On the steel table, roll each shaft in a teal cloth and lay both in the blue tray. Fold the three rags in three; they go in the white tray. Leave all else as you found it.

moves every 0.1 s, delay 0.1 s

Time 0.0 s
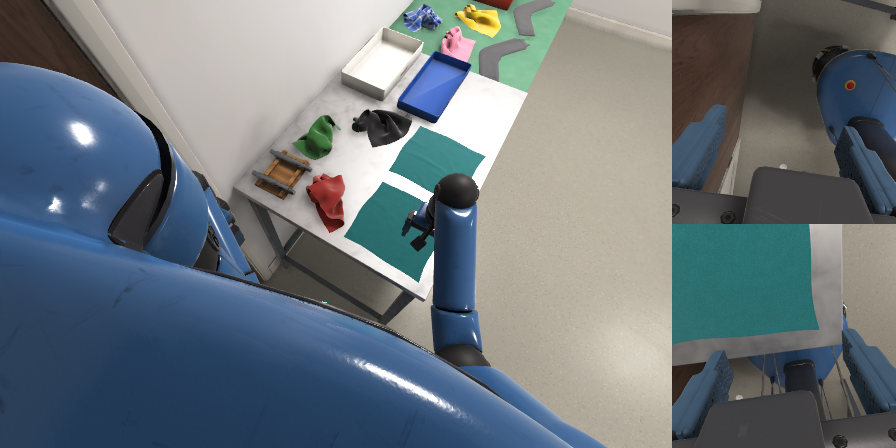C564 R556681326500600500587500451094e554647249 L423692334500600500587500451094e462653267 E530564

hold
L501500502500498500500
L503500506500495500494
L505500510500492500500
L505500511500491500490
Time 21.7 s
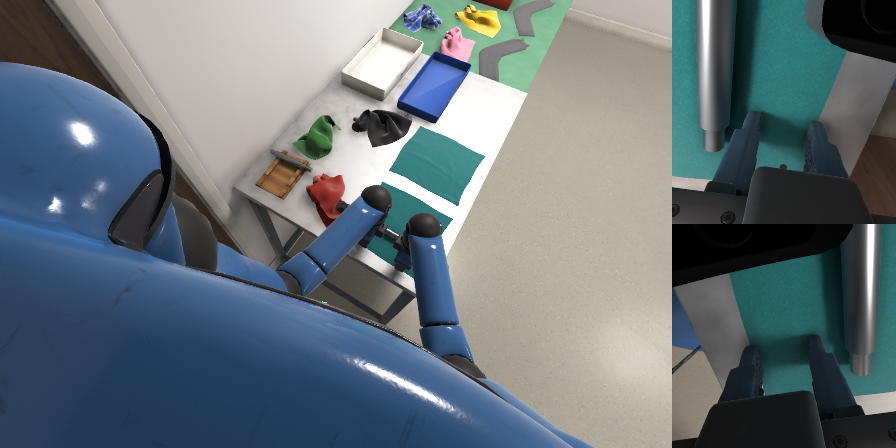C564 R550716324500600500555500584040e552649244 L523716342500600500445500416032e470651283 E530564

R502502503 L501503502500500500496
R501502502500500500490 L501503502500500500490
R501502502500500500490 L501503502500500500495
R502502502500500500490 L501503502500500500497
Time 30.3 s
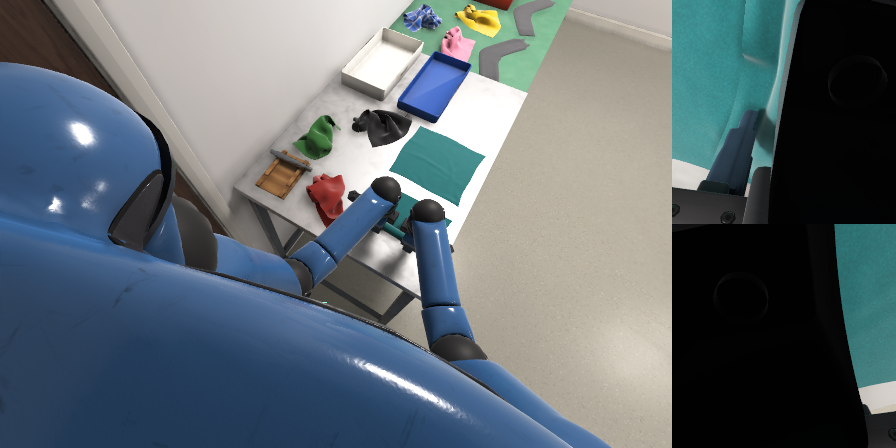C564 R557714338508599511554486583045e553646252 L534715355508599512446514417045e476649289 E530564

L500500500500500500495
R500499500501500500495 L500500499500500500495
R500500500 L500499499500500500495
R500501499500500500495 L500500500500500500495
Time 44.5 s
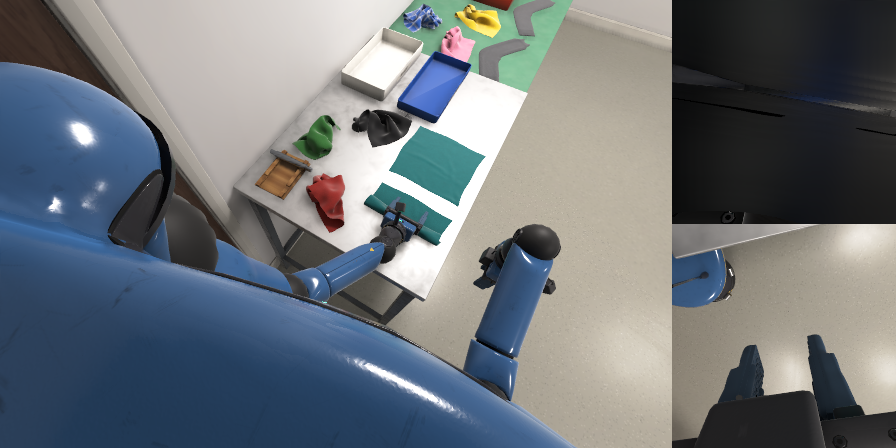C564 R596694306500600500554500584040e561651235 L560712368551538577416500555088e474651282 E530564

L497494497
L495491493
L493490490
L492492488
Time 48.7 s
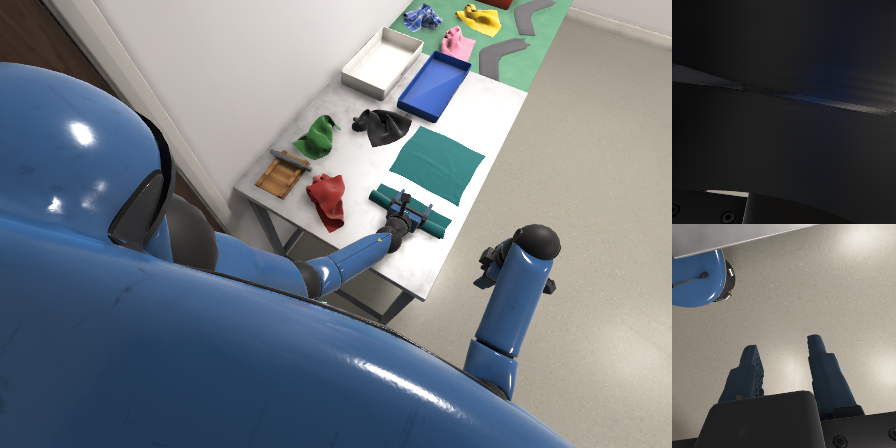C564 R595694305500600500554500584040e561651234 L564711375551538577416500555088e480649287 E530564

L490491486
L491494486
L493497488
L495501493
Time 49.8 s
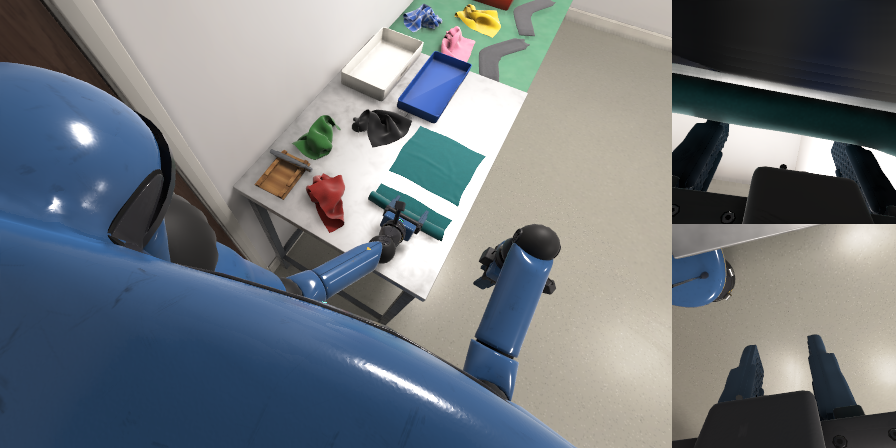C564 R596694305500600500554500584040e561651235 L559709367551538577416500555088e471651280 E530564

L501503501
L502503503
L502504505
L503505506
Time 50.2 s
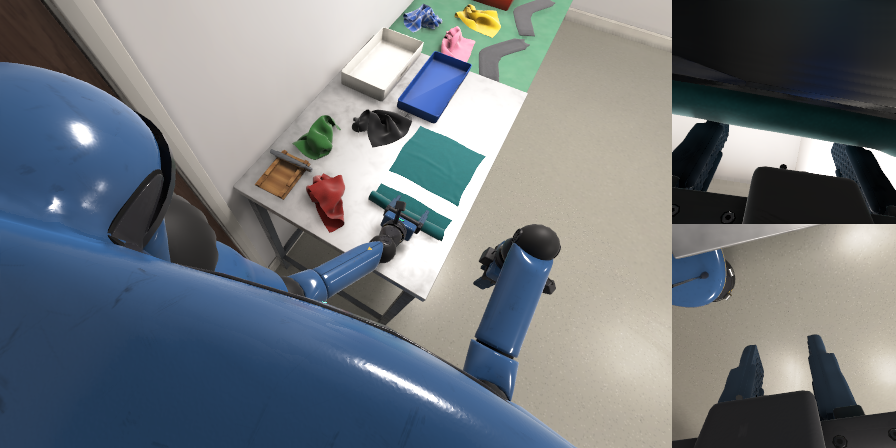C564 R596694306500600500554500584040e561651235 L560709368551537577417500555088e472651281 E530564

L504504507
L504504507
L505505508
L505505509
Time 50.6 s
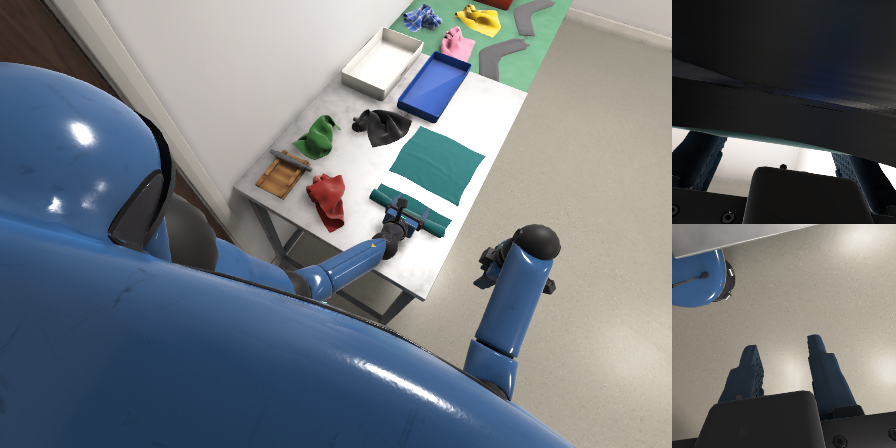C564 R596694306500600500554500584040e561651235 L561710371551537577416500555088e475650283 E530564

L505506508
L505506508
L505506508
L505506508
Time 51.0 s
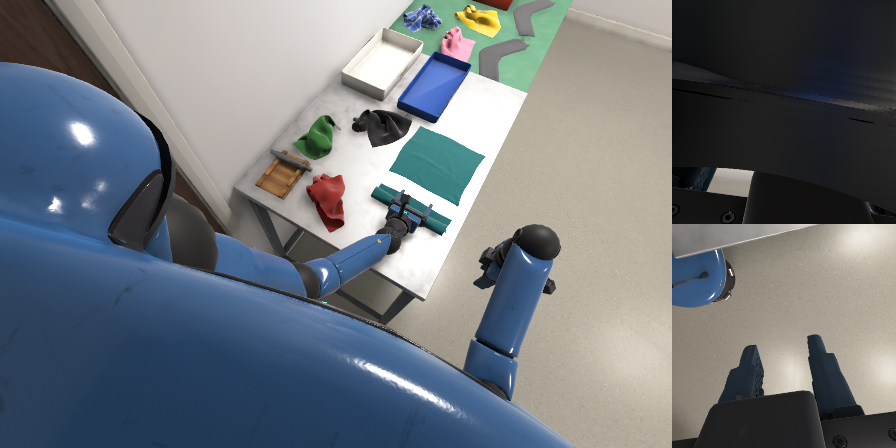C564 R596694306500600500554500584040e561651235 L564711375551537578416500555088e480649288 E530564

L504505507
L503505507
L503504507
L503503506
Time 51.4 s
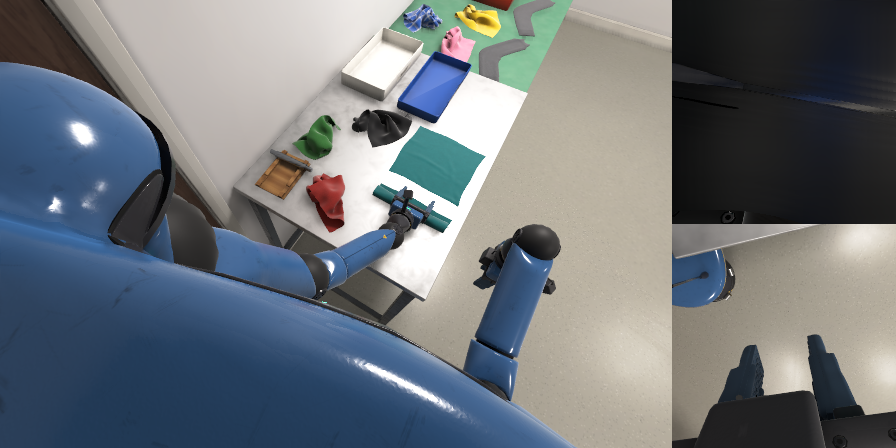C564 R596694306500600500554500584040e561651235 L567712379551537577416500555088e485647292 E530564

L503503505
L503503504
hold
hold
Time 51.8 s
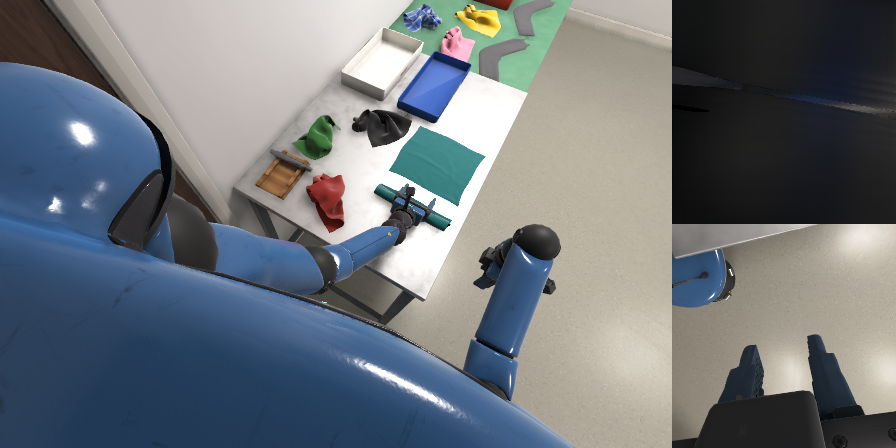C564 R596694306500600500554500584040e561651235 L569713382551538577416500555088e488645295 E530564

hold
L500498500
L499496499
L496493495
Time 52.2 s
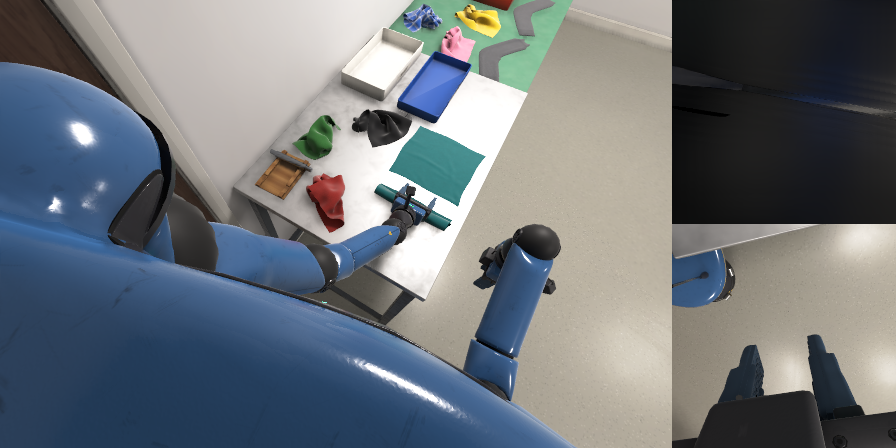C564 R596694306500600500554500584040e561651235 L569713382551538577416500555088e488645295 E530564

L494490490
L492489487
L490490485
L490494485
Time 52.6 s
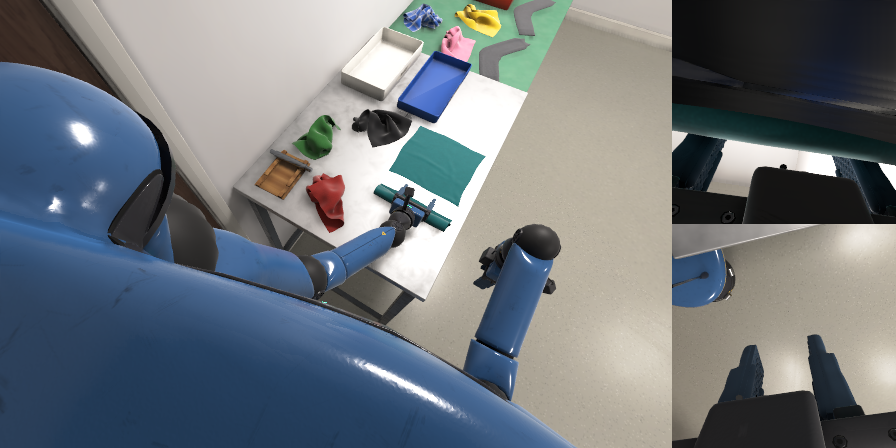C564 R596694305500600500554500584040e561651235 L566709378551538577416500555088e482648289 E530564

L492497488
L495500493
L498503497
hold
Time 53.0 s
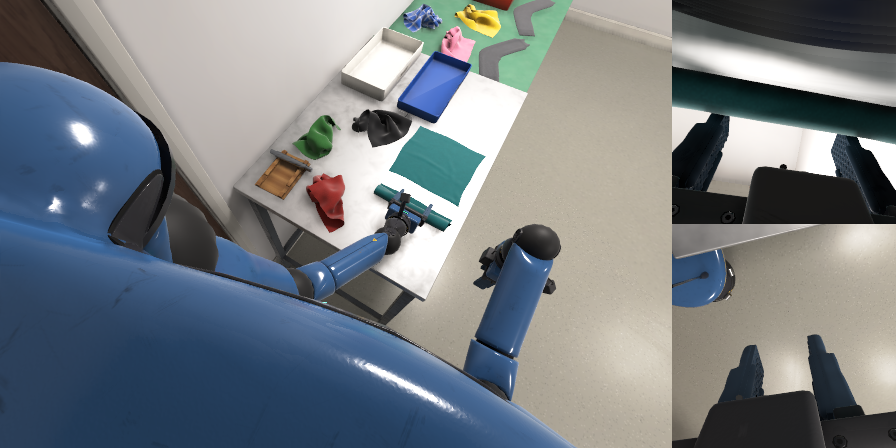C564 R596694306500600500554500584040e561651235 L563708373551538577416500555088e476650284 E530564

hold
hold
hold
L499502499
L500503500
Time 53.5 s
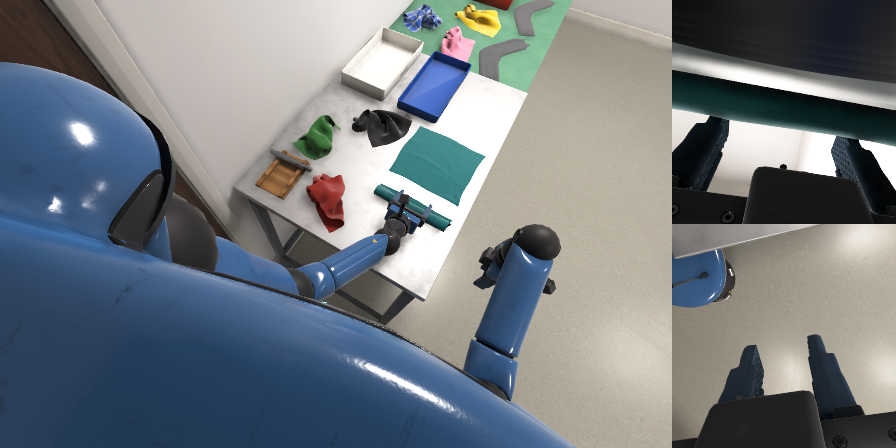C564 R596694306500600500554500584040e561651235 L563708373551537577416500555088e476650284 E530564

L501503502
L502504504
L504504506
L504504506
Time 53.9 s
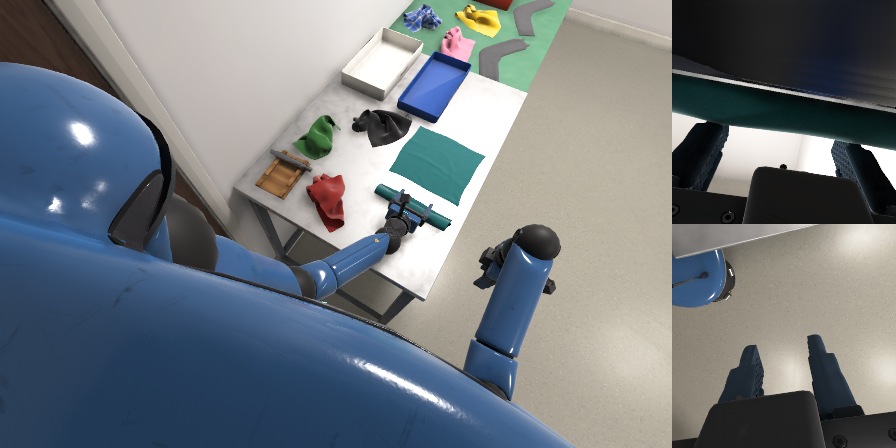C564 R596694306500600500554500584040e561651235 L564709374551537577417500555088e478650285 E530564

L504504507
L504504507
L504505507
L504505508
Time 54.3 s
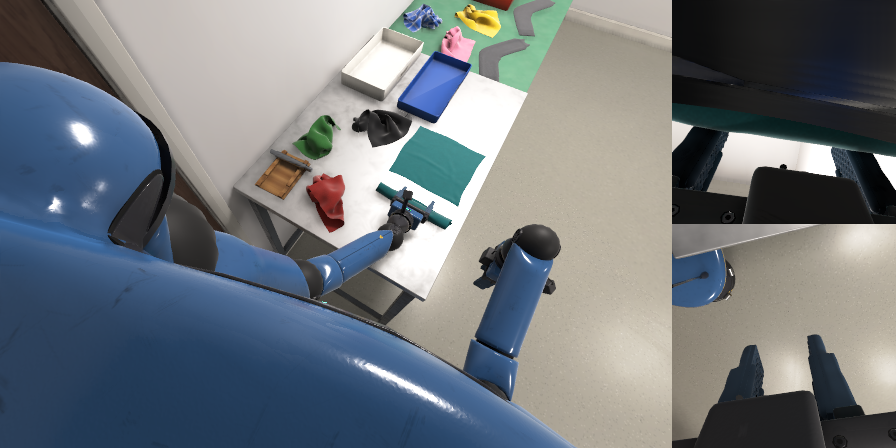C564 R596694306500600500554500584040e561651235 L566710377551537577417500555088e481648288 E530564

L504505508
L504506508
L504505507
L504505507
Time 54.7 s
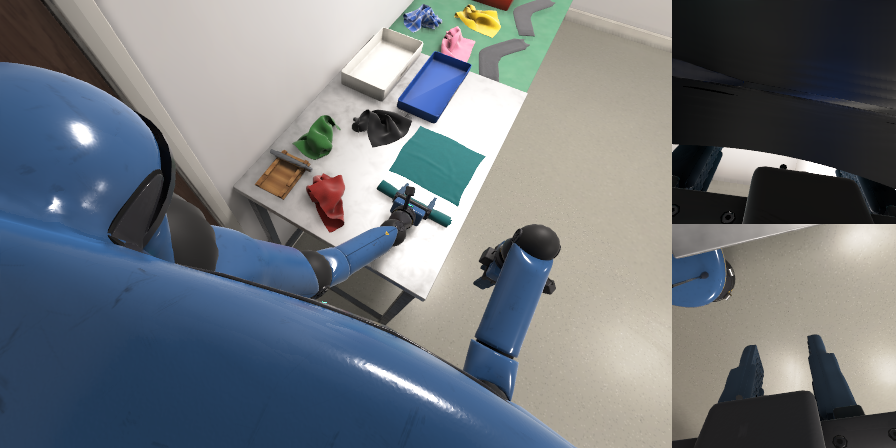C564 R596694306500600500554500584040e561651235 L568711381551537577416501555088e486646293 E530564

L504505507
L504505507
L504505506
L503505506
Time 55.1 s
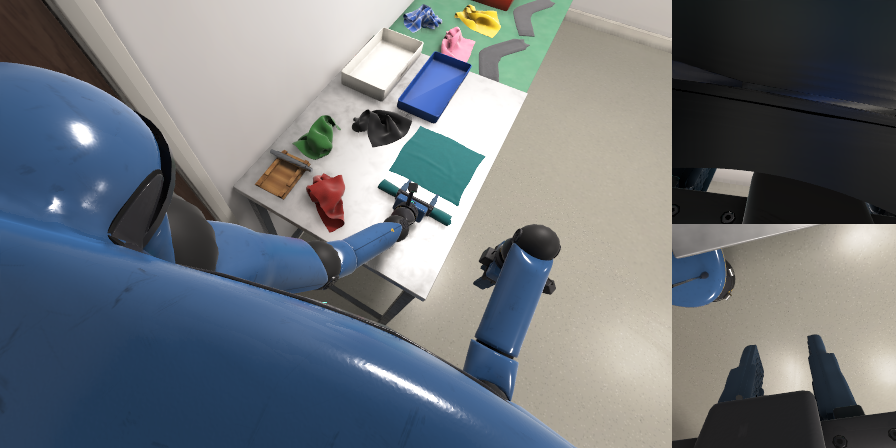C564 R596694306500600500554500584040e562651235 L571711384551537577416500555088e490644297 E530564

L502504505
L500503502
L499503500
hold
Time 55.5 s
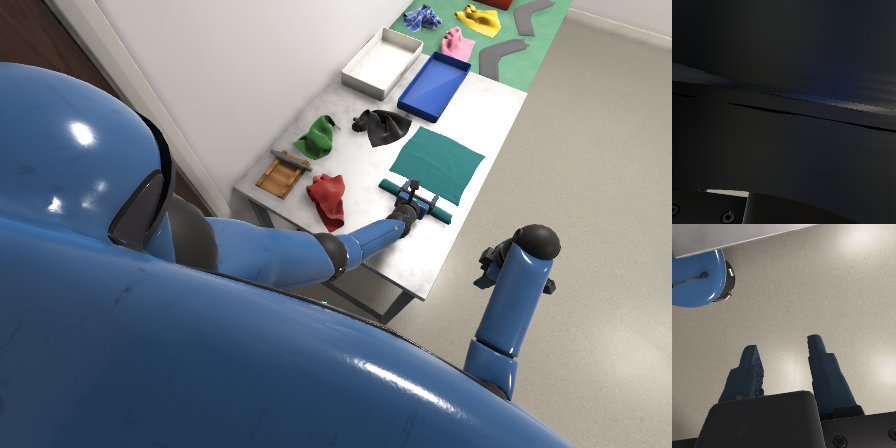C564 R596694306500600500554500584040e561651235 L572712386551538577417500555088e493641300 E530564

hold
L498498501499499502500
L497495500497499503500
L498491498496500502500
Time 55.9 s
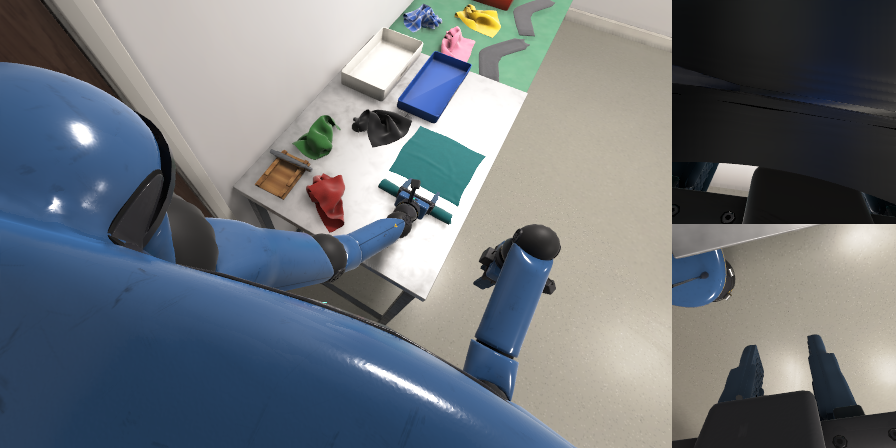C564 R596694306500600500554500584040e561651235 L571712386550539577416499554088e493641299 E530564

L499489498496500501500
L499488499497500502500
L498489499496500503500
L497489498495500503500
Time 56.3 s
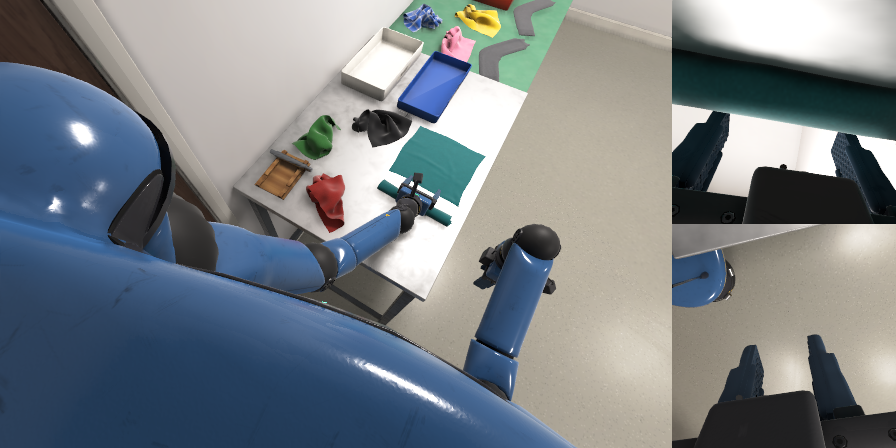C564 R596694305500600500554500584040e561651235 L571708386548545575416500554088e488644296 E530564

L494489498493499503503
L488488498491497502500
L482488497490495500495
L477488497489493499500
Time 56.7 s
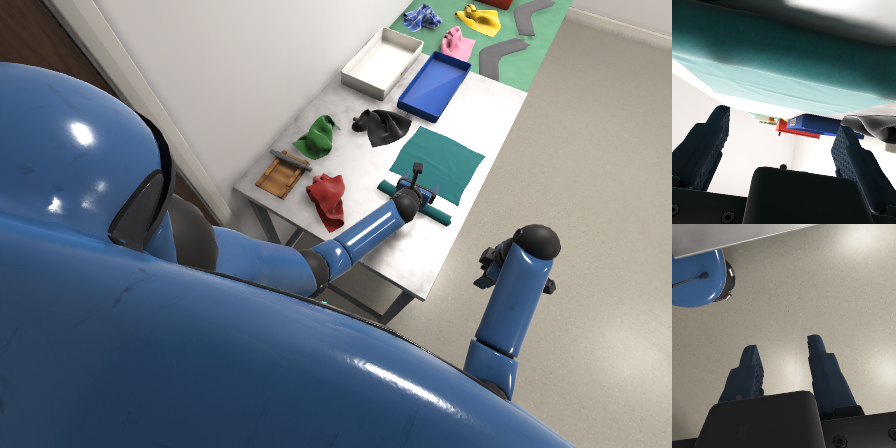C564 R596694305500600500554500584040e561651235 L566702384544556570414504551088e484646293 E530564

L472488498488491498500
L468488499488490497500
L465489500488488497495
L464490501488487496500
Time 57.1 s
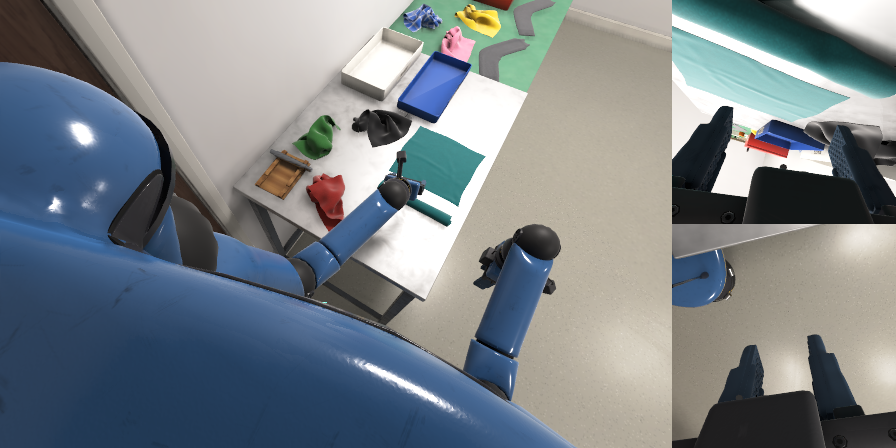C564 R596694305500600500554500584040e561651235 L556697384538566565409514540083e477649289 E530564

L463491502488486496495
L463493503488486497500
L464495504488486498497
L466497506489486498500
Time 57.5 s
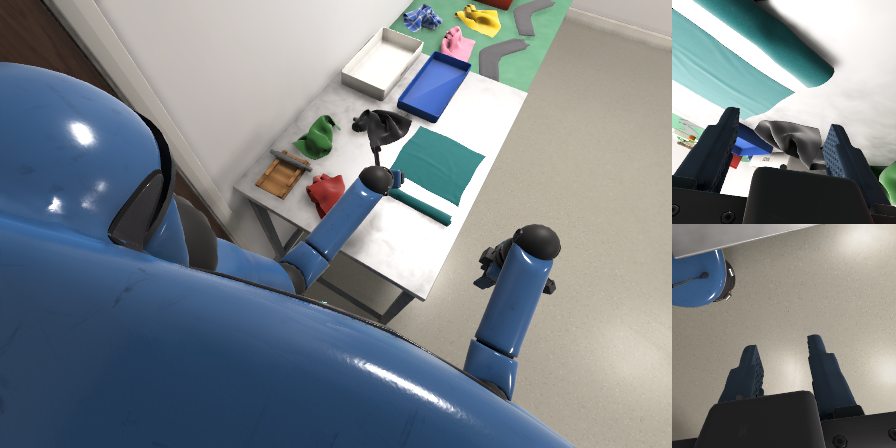C564 R596694305500600500554500584040e561651235 L537693384529576558404525514070e472650287 E530564

L468499508490486499497
L469501510490487499500
L469501510490487500497
L468501511490487500500
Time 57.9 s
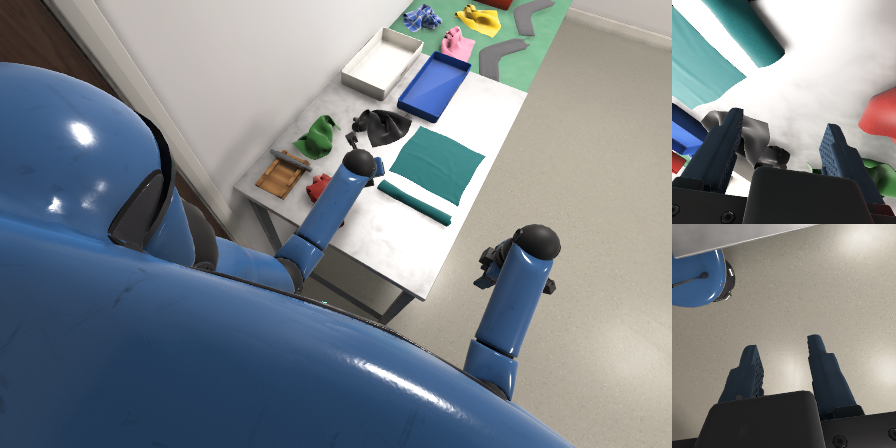C564 R596694305500600500554500584040e561651235 L525692387521584551404528493067e471650290 E530564

L467501512491486500497
L465501512491485501500
L465500513491485501496
L465501514491485501500
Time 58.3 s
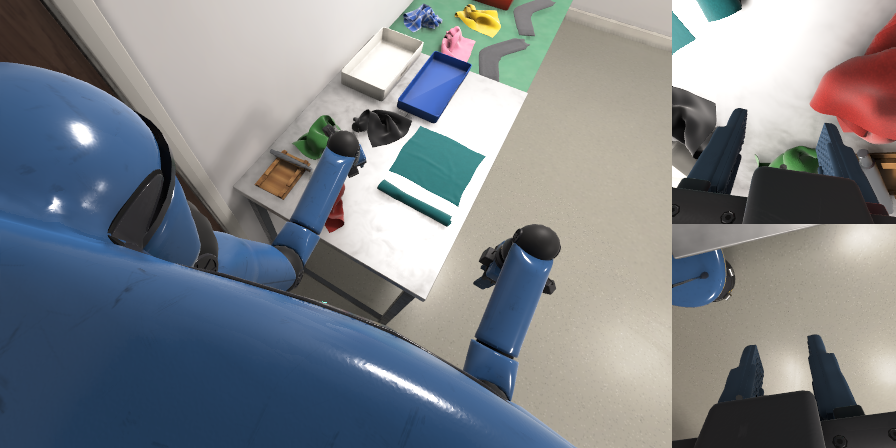C564 R596694305500600500554500584040e561651235 L508693393510591540410525465057e470649295 E530564

L465501514492485502500
L465500514492486502500
L466500513493486502495
L467500513494486503500
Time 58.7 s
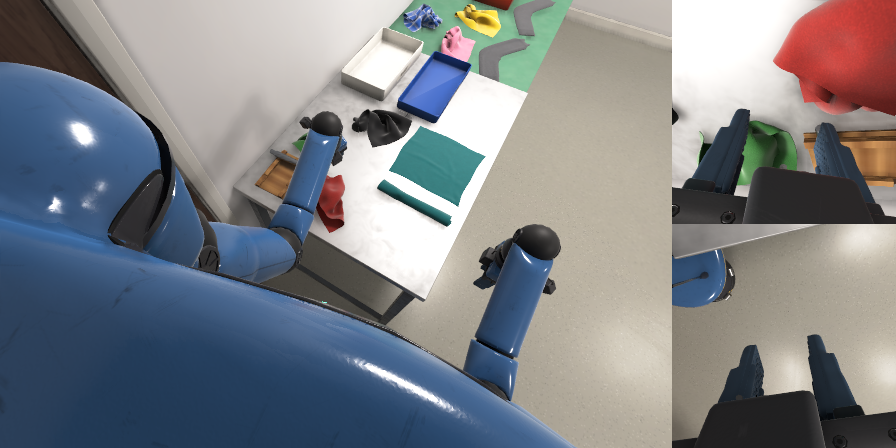C564 R596694305500600500554500584040e561651235 L492693399500596529419518443052e470646304 E530564

L468500513494487503500
L470499513495488503500
L472499512496488503500
L474500511496489502500
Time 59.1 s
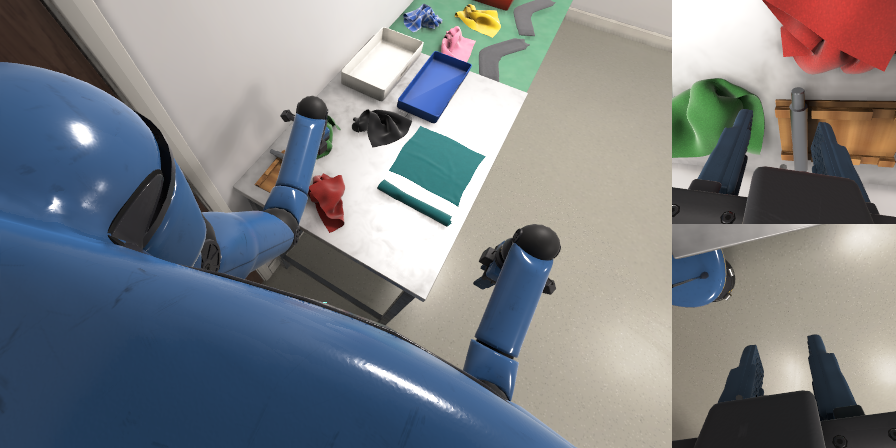C564 R596694305500600500554500584040e561651235 L480693404492597521430510429052e468642314 E530564

L476501511497491502503
L477504510498491503500
L478509510498492503500
L480515509498493502500
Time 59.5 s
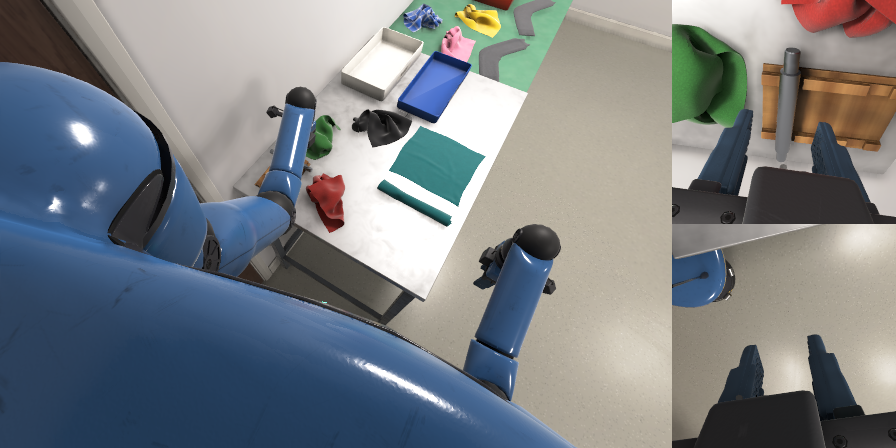C564 R596694305500600500554500584040e561651235 L469694409486598514442504418052e466637321 E530564

L483518508499494502496
L487518506499496501500
L491518504499498500495
L494517503500499500500
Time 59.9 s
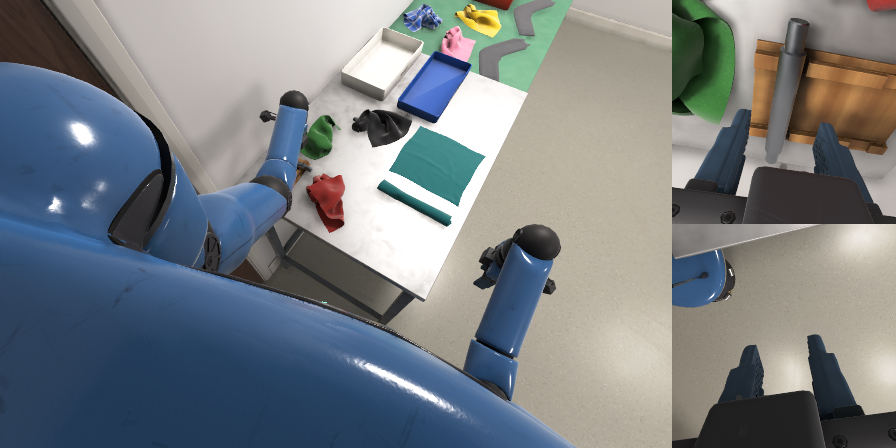C564 R596694305500600500554500584040e561651235 L461702412483598510450500414055e464633328 E530564

L497516502501499501497
L498516501
L498515501
L498512501
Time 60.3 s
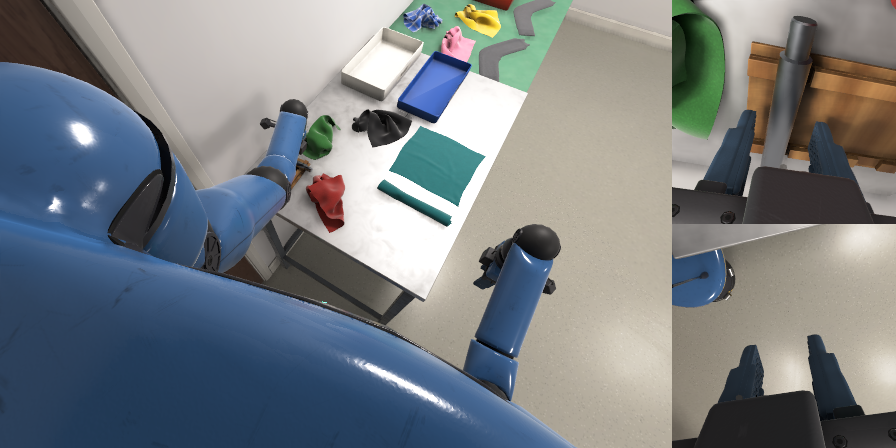C564 R596694305500600500554500584040e561651235 L459711413482598510451500413047e464630331 E530564

L498510501
L499505500
L500500500500500499503
hold
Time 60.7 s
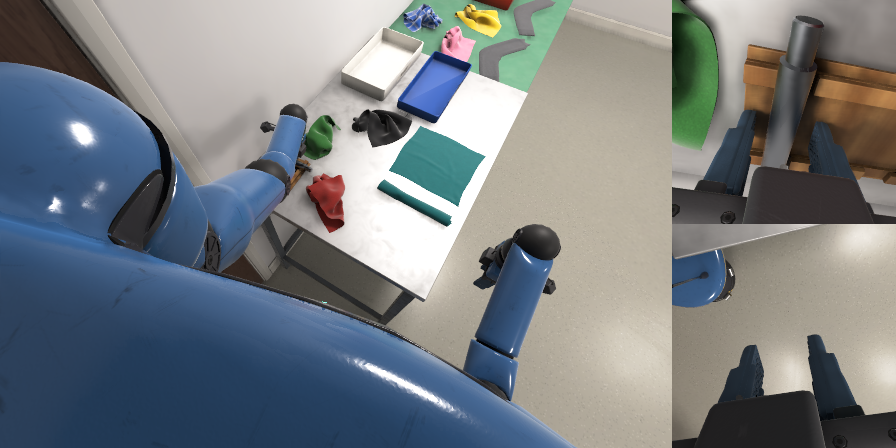C564 R596694305500600500554500584040e561651235 L458714414482598510451500413047e464628333 E530564

hold
L500500499500501500496
hold
L500500500
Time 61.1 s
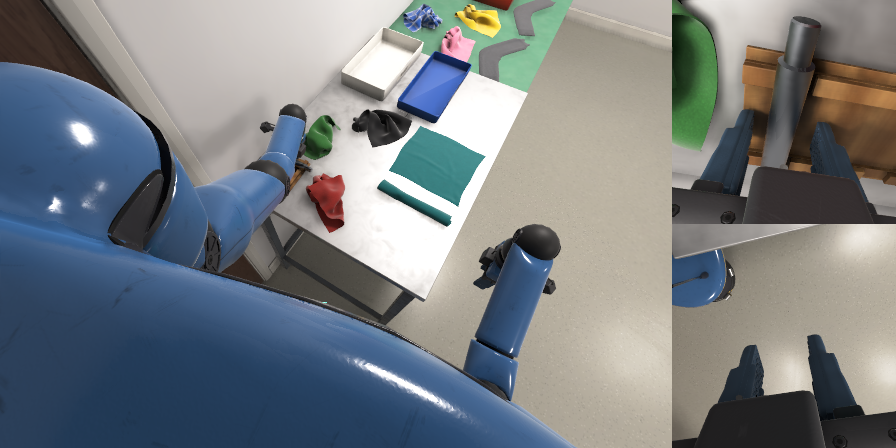C564 R596694305500600500554500584040e561651235 L458714414482598510450500413050e464628333 E530564

L500499501500500500506
hold
L500500500500500500492
L501500499
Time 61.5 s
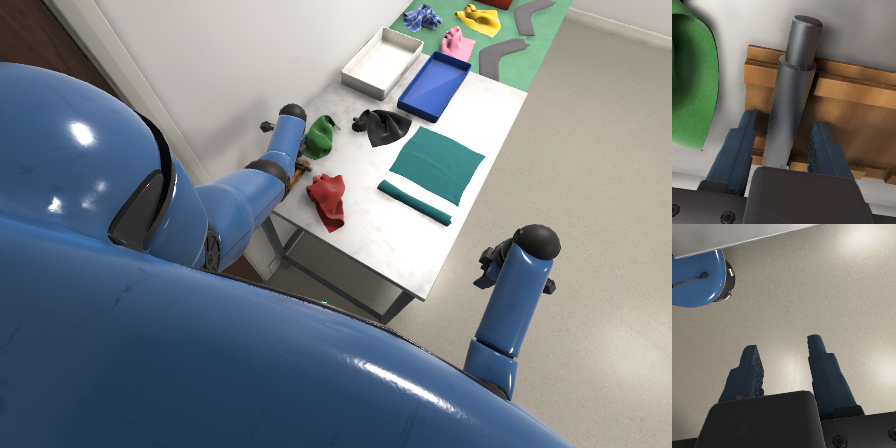C564 R596694305500600500554500584040e561651235 L458714414482598510450500413038e464628334 E530564

L501498500500499501493
L501498500
L501498501
L501499500
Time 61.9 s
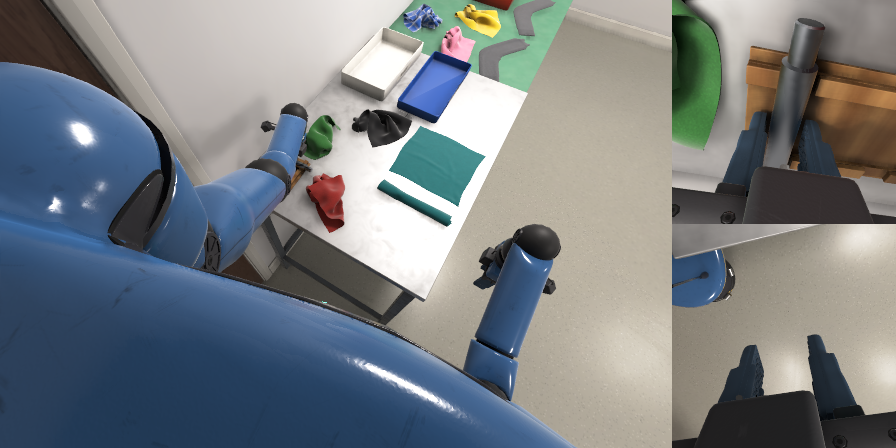C564 R596694305500600500554500584040e561651235 L459714414482598510451500413030e464627334 E530564

hold
hold
L500499500500500500470
hold
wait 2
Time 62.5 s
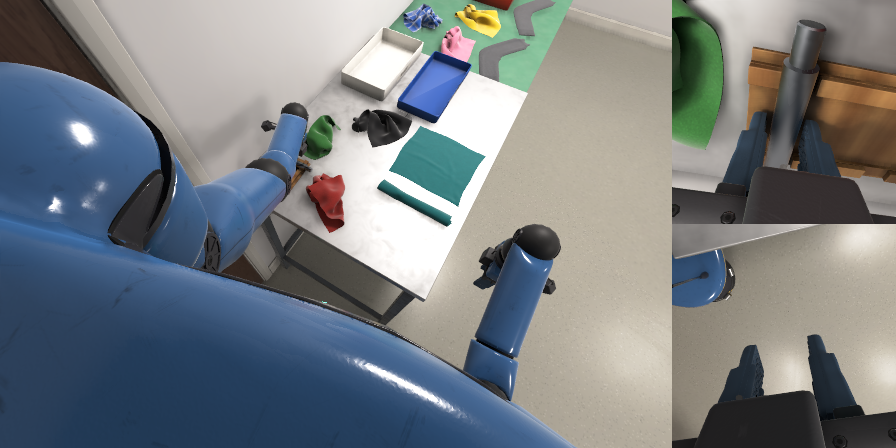C564 R596694305500600500554500584040e561651235 L459714414482598510451500413030e464627334 E530564

hold
hold
L501489499
L502478498501500500500
L504471497
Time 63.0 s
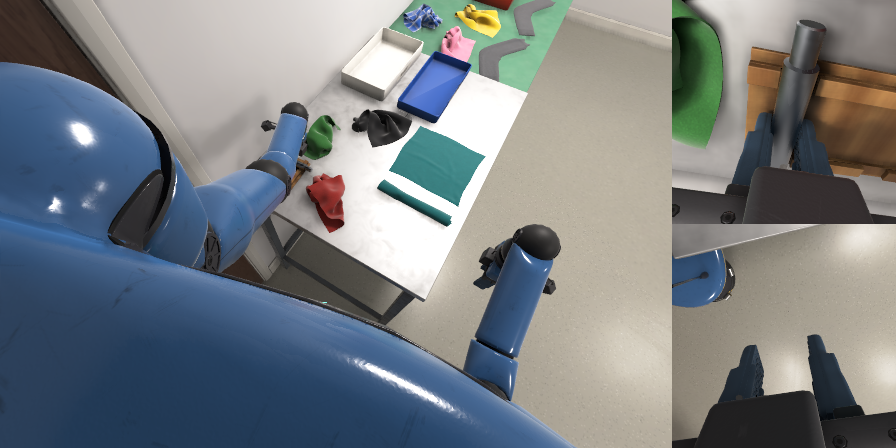C564 R596694305500600500554500584040e561651235 L459713414482598510451499413022e464628333 E530564

L505469495500501500500
L508473493
L511480489
L517485482
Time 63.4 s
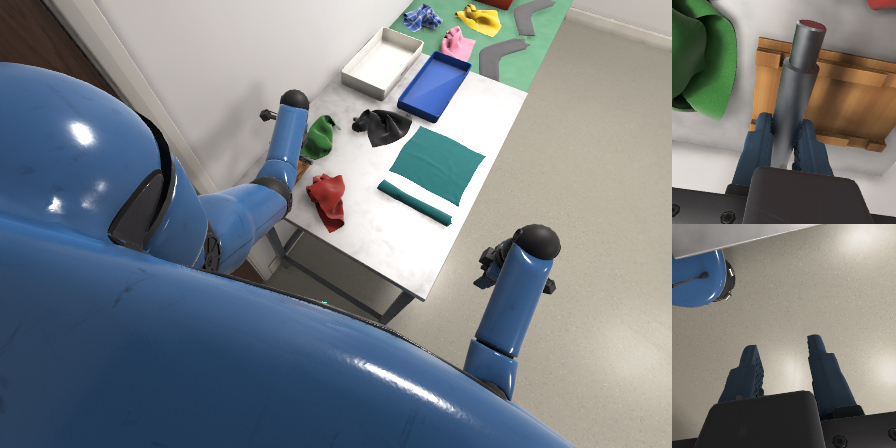C564 R596694305500600500554500584040e561651235 L462700412482598511450500413022e465634327 E530564

L523486475
L529488467
L532489462
L534490459
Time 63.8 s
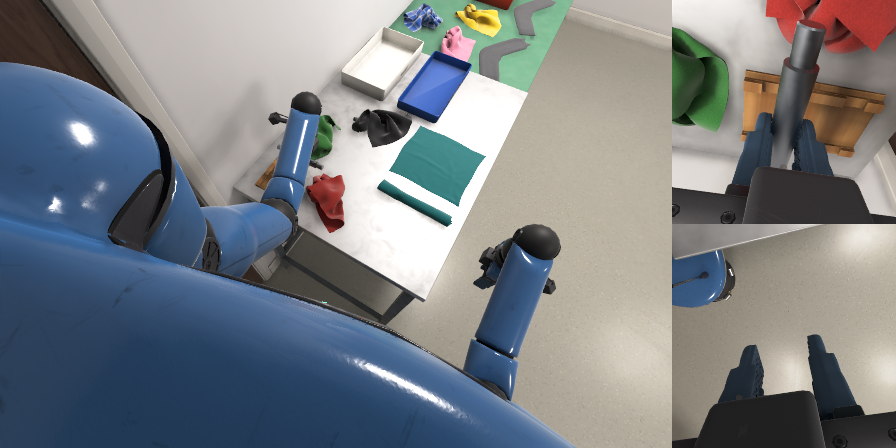C564 R596694305500600500554500584040e561651234 L470695403482598511450500413022e468640316 E530564

L535492459
L534495460
L532498463
L531500463
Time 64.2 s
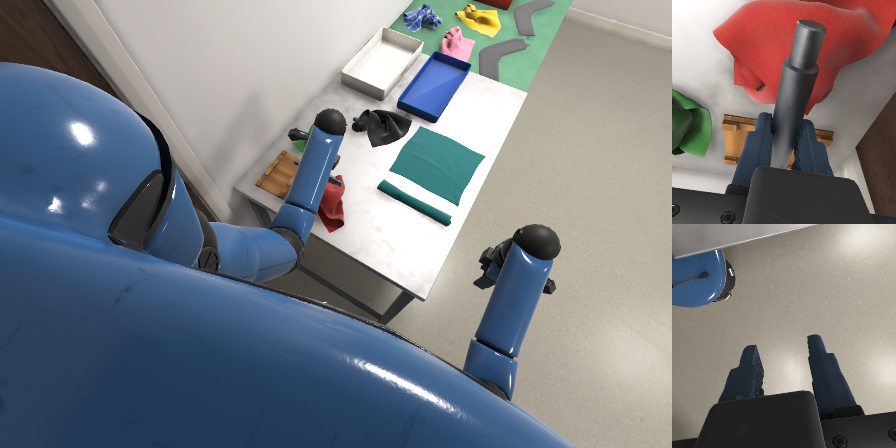C564 R596694305500600500554500584040e561651235 L487691383482598511450500413022e471646303 E530564

L532500462
L533500461
L533501460
L534502459
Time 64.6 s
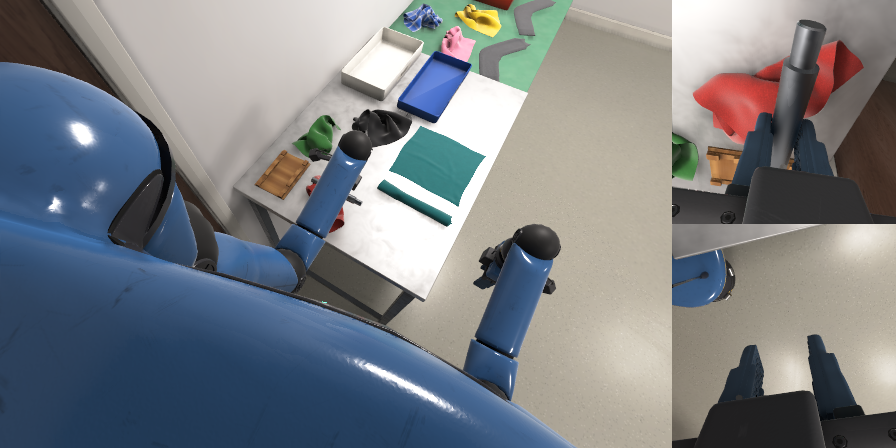C564 R596694305500600500554500584040e561651235 L499692369482598511450500413022e472649292 E530564

L534502459
L533503460
L532503460
L531502463
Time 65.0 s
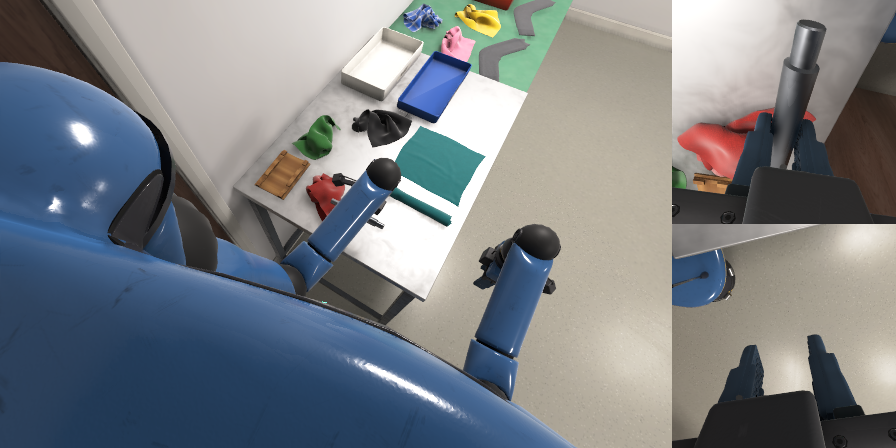C564 R596694305500600500554500584040e561651235 L516693349481598511450500413022e473650285 E530564

L530502465
L527502467
L524502471
L521502476
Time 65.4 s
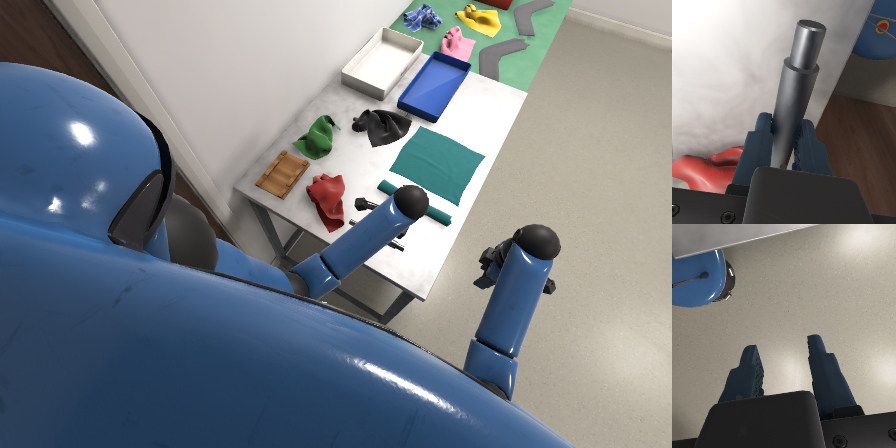C564 R596694305500600500554500584040e561651235 L527694335481598511450500413022e475651282 E530564

L517500481
L509499489
L503499496
hold
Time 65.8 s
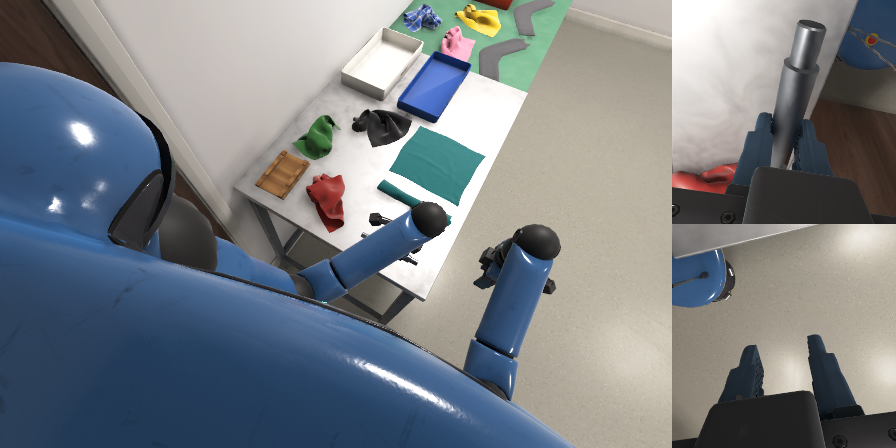C564 R596694305500600500554500584040e561651235 L535695325482598511450500413022e477650281 E530564

hold
E498500
E486499
E463496
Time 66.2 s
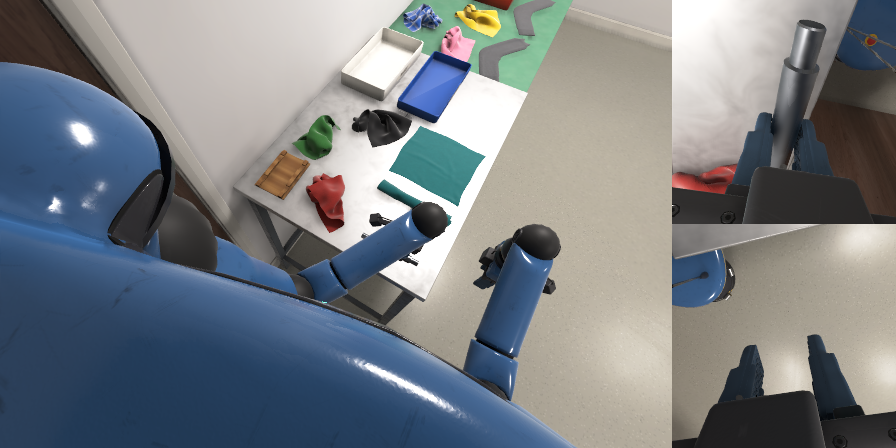C564 R596694305500600500554500584040e561651235 L536696325482598510450500413022e477650281 E530564

E433493
E403489
E377487
E358485
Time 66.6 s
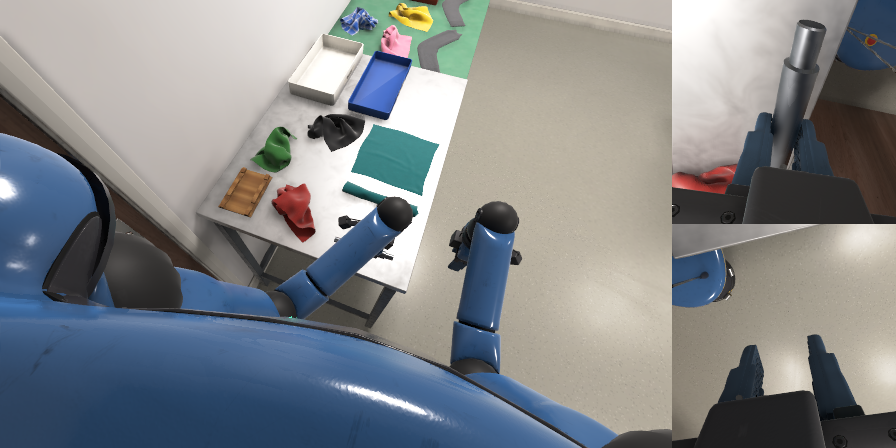C563 R575695326500600500532500595040e559651249 L512696331480598506473500404022e466651273 E516562

E347483
E344483
E350484
E364486
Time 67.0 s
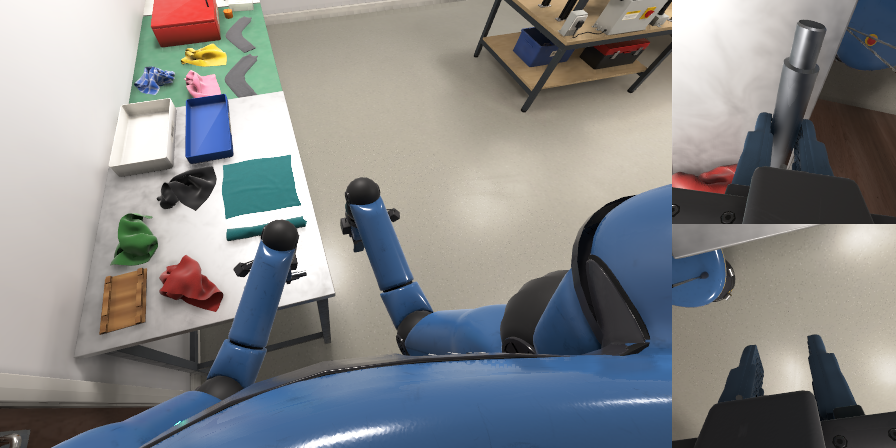C559 R503696352500600500468500595040e537652281 L451697317480598492537500407022e449652244 E479558

E387488
E415491
E448494
hold
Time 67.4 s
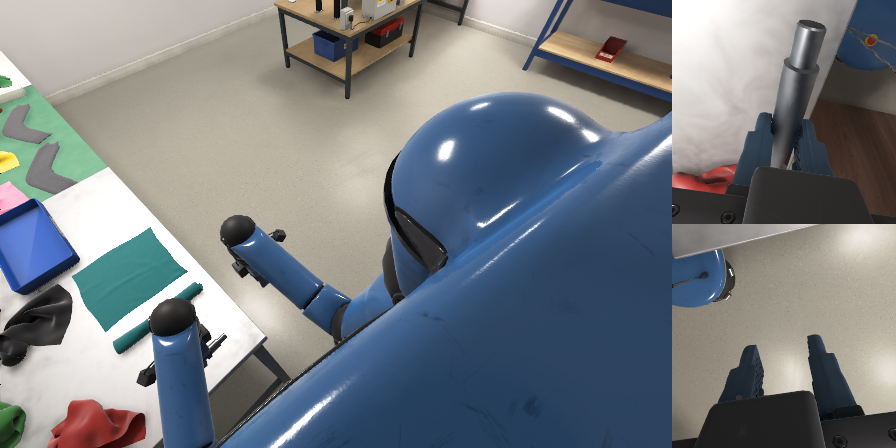C555 R442697336500600500424500565040e507653292 L414698279487598483579500439022e450653215 E448555

hold
hold
hold
hold
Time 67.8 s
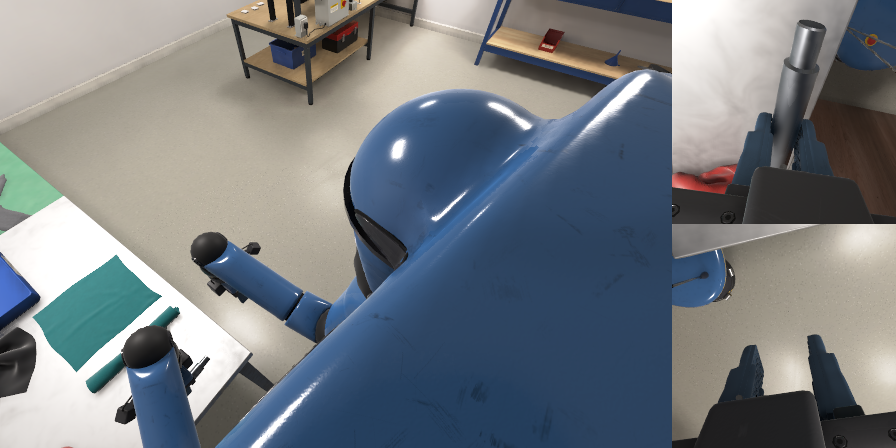C555 R433697330500600500419500558040e502654292 L410698271489598482584500446022e452653211 E443554

hold
E501500
E513501
E538504
E571507
E602511
E625513
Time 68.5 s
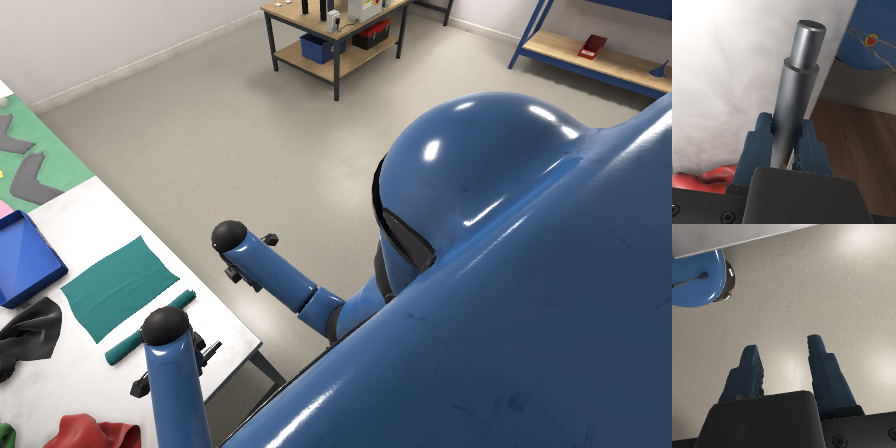C555 R447697339500600500428500569040e510653292 L417698283486598484576500435022e449653218 E451555

E635514
E631513
E614511
E584508
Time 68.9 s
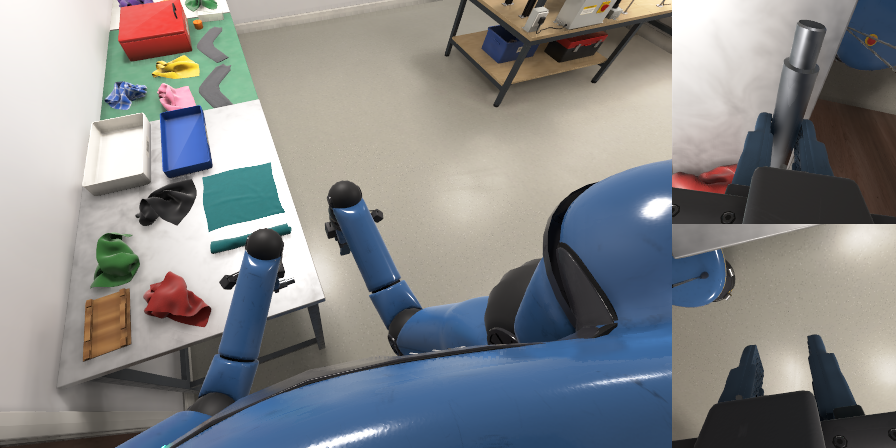C558 R504696352500600500469500595040e537652281 L451697317480598492537500407022e449652244 E479558

E549505
hold
hold
hold
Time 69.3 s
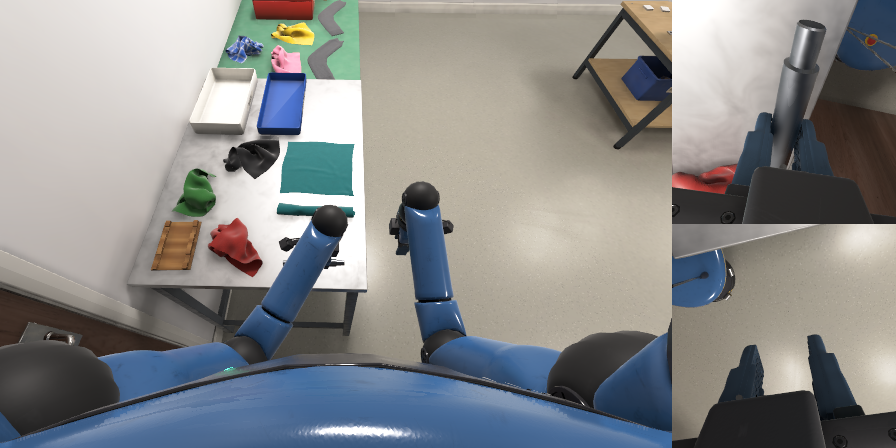C560 R546695343500600500504500600040e552652265 L484697329479598500501500400022e456651262 E499560

hold
hold
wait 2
B500496503
B500490507
